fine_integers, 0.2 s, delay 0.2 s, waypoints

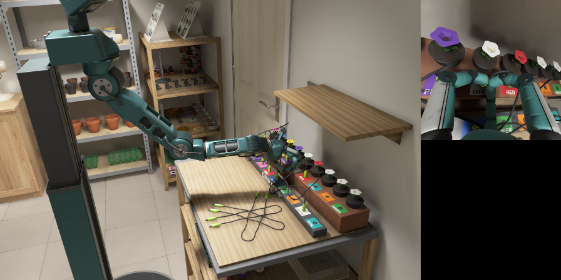R 761 -111 109, 79 -25 -56, -31 -95 -2, 3, tips 0 -14 137, 4 2 136, -9 5 134. Base. Camera 115 -1185 808, 23 87 -43, 96 -28 -5
76140,-11053,10941,26243,-4343,14018,254,0,-1401,13709,389,225,13620,-883,510,13410,0,0,0

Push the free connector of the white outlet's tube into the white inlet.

76310,-11019,11818,26237,-4348,13870,0,0,99,12709,-1511,-875,12020,599,-380,12146,27,0,1
